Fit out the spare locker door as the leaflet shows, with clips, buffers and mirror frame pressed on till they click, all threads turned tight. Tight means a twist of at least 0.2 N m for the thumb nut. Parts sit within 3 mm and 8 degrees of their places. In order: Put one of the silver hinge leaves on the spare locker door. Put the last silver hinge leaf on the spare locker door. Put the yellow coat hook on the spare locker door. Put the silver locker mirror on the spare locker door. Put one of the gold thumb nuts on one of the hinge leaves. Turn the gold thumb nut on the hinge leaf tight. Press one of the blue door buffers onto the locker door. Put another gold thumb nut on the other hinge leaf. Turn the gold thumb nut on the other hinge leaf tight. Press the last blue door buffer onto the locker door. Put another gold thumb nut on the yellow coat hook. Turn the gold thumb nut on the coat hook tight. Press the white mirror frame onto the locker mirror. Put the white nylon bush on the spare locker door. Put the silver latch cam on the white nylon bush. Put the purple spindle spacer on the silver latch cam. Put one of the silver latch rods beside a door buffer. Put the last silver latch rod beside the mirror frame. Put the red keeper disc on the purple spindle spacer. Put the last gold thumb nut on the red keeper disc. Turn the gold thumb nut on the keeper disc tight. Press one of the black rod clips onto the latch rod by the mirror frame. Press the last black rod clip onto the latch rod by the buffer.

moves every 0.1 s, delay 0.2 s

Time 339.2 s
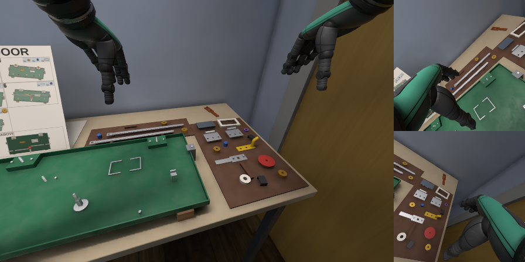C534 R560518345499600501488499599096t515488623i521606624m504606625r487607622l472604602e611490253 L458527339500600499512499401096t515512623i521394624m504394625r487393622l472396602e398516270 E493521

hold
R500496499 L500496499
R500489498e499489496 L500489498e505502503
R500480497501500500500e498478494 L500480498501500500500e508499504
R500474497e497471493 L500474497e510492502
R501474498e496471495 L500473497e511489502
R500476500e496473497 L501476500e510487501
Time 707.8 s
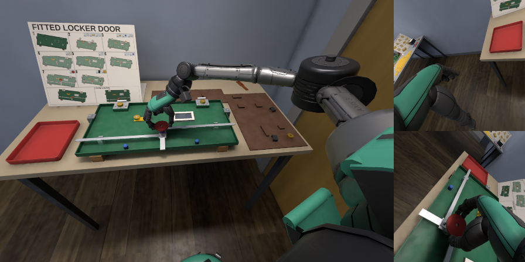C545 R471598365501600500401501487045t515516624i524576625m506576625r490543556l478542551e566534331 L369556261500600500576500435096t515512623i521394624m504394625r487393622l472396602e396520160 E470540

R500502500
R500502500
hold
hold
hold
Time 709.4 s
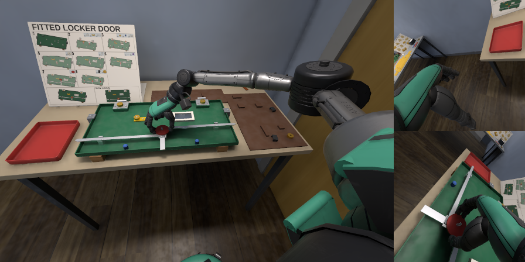C545 R471603365501600500401501487045t515516624i524576625m506576625r490543556l478542551e565536331 L369556261500600500576500435096t515512623i521394624m504394625r487393622l472396602e396520160 E470540

R500499500t500504500i500498500m500498500
Rt500499500i500501500m500501500
R500498500t500499500i500501500m500501500
R500497500t500499500i500502500m500502500
R500494500t500498500i500502500m500502500
R500491500t500496500i500504500m500504500
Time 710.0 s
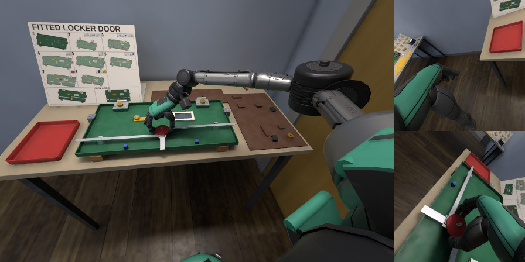C545 R471603365501600500401501487049t515514625i524578625m506578626r490543556l478542551e565536331 L369556261500600500576500435096t515512623i521394624m504394625r487393622l472396602e396520160 E470540

R500486500t500497500r500499502l500499501
R500482500t500499500r500499504l500499504
R500479500l501498504e502489500
R501478500r500499506l501499505
R501485500l500500502
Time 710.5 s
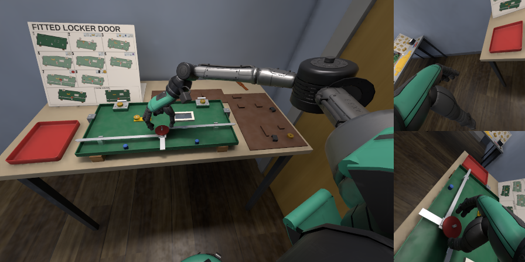C545 R471597365501600500401501487056t515511625i524582625m506582626r490542558l478541552e566534331 L369556261500600500576500435096t515512623i521394624m504394625r487393622l472396602e396520160 E470540

Rr500499505l500500502
Rr500500502l500500502
Rr500500502
hold
Rt501498500i499504500m499496498l501500501
Rt500491501i496511501m499479488
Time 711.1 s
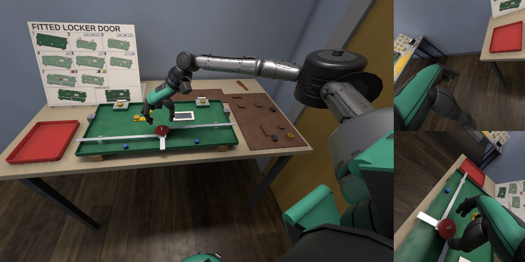C545 R472591365501600500401501487056t515511625i524582625m506582626r490540566l478540558e567531331 L369556261500600500576500435096t515512623i521394624m504394625r487393622l472396602e396520160 E470540

Rt500483500i494518500m499466470
Rt500481498i494518498m500472461
Rt500487497i495511497m501485465
Rt500493498
Rm501499492
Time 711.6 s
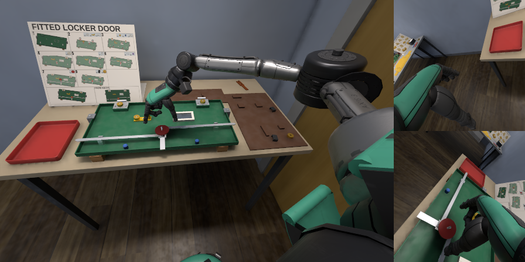C545 R472591365501600500401501487067t515492624i517603625m505546588r490540566l479539559e567531331 L369556261500600500576500435096t515512623i521394624m504394625r487393622l472396602e396520160 E470540

Rm500500497
hold
R506500500t501511502i500495502
R518500501500501500500t501517502i500490502
R531499502500503500500t500516501i500488501
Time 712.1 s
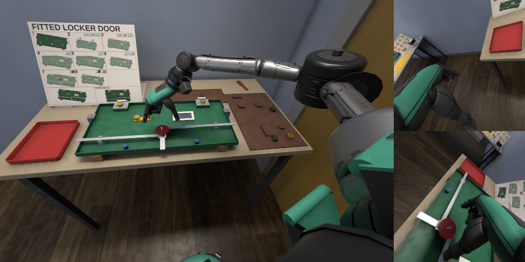C545 R472591365501600500401501487071t515488623i515605624m506544574r490540566l479539559e567531331 L369556261500600500576500435096t515512623i521394624m504394625r487393622l472396602e396520160 E470540

R543499504500505500500t500511500i500488500
R551499504500505500500t500511500i500490500
R554500504500505500500t500514500i500489500e540497479
R553500504500505500500i500489500
R552499504500505500500t500503500i500489500
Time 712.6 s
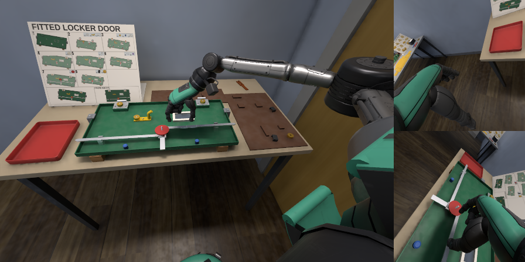C545 R492591367501600500400501494038t515511625i515586626m506544574r490540566l479539559e582531325 L369556261500600500576500435096t515512623i521394624m504394625r487393622l472396602e396520160 E470540

R553500504499505499500t500501500i500495500
R553499505499506500500t500498500
R553499504499506500500t500504499i500495499m500500499r500500499
R554500504500505500500t500501500i500498500m501500500r499500500
R553499504500505500500t500503500i500496500m501500500
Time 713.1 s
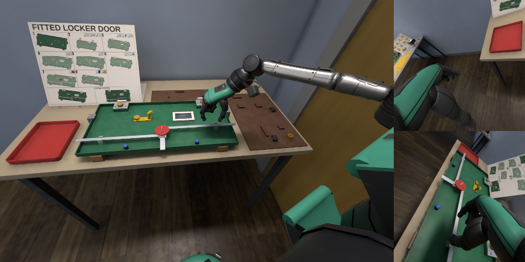C545 R521591370500600500400500504026t515518625i515575626m506544574r490540566l479539559e600531312 L369556261500600500576500435096t515512623i521394624m504394625r487393622l472396602e396520160 E470540

R553499505500505499500t499500500i500501500m500500501
R553500504499505499500
R553500504500506500500r501500500
R553499505500506500500
R553499505500505500500i499500500e509502485
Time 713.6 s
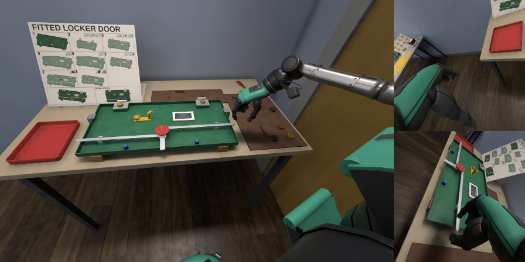C545 R551591372500600500401500514023t515520624i516573625m506544574r490540566l479540559e611531299 L369556261500600500576500435096t515512623i521394624m504394625r487393622l472396602e396520160 E470540

R553500504500505500500e507503487
R553500504500505500500e506502490
R553499505500505499500e504500493
R553499505499506499500e502500497
R553502504499506500500e500501500
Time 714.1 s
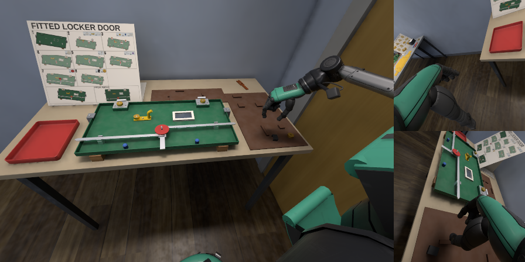C545 R580590374499600501403499524023t515520624i515573625m506544574r490540566l479540559e615531290 L369556261500600500576500435096t515512623i521394624m504394625r487393622l472396602e396520160 E470540

R552505504500505500500
R545515504500505499500
R530529503500505499500
R517536501500504500500
R507532500500503500500
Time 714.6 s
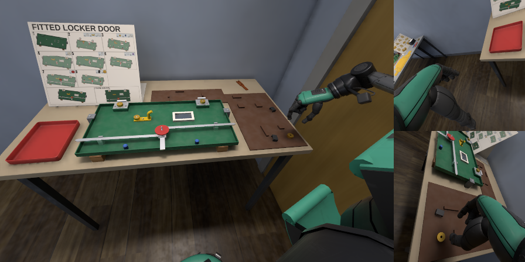C545 R606595377499600500406499534023t515520624i515573625m506544574r490540566l479540559e615532291 L369556261500600500576500435096t515512623i521394624m504394625r487393622l472396602e396520160 E470540

R502521500501502499500
R500510500
hold
hold
hold
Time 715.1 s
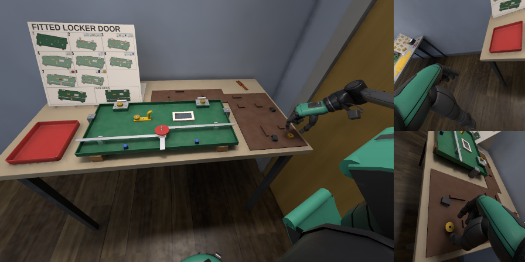C545 R609607377500600501407500537023t515520624i515573625m506544574r490540566l479540559e613533295 L369556261500600500576500435096t515512623i521394624m504394625r487393622l472396602e396520160 E470540

R499505501
R499512501
R499516500
R500516500
R500513500
R500510500
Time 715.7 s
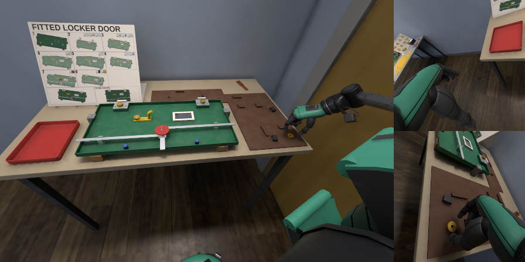C545 R608611377500600501407500537023t515520624i515573625m506544574r490540566l479540559e612533297 L369556261500600500576500435096t515512623i521394624m504394625r487393622l472396602e396520160 E470540

R500506500
hold
hold
hold
Rt500505500i500495500
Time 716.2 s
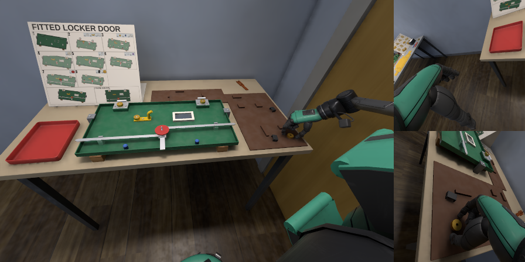C545 R608616377500600501407500537023t515520624i515573625m506544574r490540566l479540559e611534299 L369556261500600500576500435096t515512623i521394624m504394625r487393622l472396602e396520160 E470540

hold
Ri500495500
Rt500504500i500495500
Ri500495500
Rt500504500i500495500
Rt500504500i500494500
